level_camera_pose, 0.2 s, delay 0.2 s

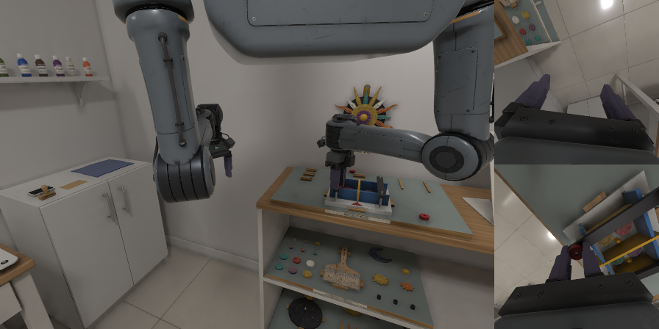R 303 356 771, 0 100 0, 78 0 63, 24. L -121 307 759, 0 100 0, -82 0 -57, 94. Base. Camera 456, -1 33 94, 100 4 0
R576589443500600500578500563024 L470577440500600500418500443094 B500500500

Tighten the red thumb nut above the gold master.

R576589443499600499596501527035
